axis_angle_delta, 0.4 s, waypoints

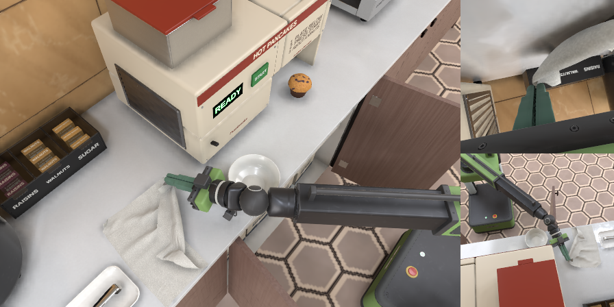R 946 591 67, 91 27 -30, -29 96 0, 1. Camera 503 858 953, 36 -42 -84, -75 -66 1

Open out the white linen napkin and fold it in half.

position: 2.6 -2.4 -3.2; rotation: -0.18 0.70 -0.69 10.7; gripper: 0.0
